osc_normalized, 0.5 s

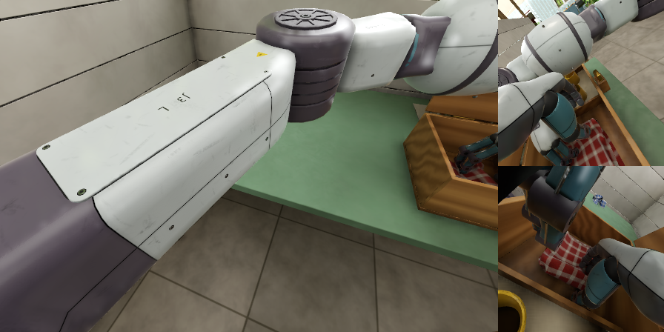R 804 -488 31, 0 1 -100, 6 100 1, 62, tips 21 21 153, 30 105 154, 6 103 153. L 700 -470 138, 0 0 -100, 7 100 0, 54, tips 21 -23 153, 30 -93 155, 6 -101 155. Base. Camera 251 25 440, 66 21 -72, 30 -95 0

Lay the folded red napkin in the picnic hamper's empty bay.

[0.007, 0.086, 0.578, 0.000, 0.000, 0.000, -0.32, 0.001, -0.024, -0.003, 0.000, -0.046, 0.005, 0.000, -0.047, 0.002, 0.055, 0.624, 0.300, 0.007, -0.002, 0.105, 0.16, 0.000, 0.000, 0.000, 0.000, 0.000, 0.000, 0.001, 0.014, 0.003, 0.001, 0.000, -0.001]
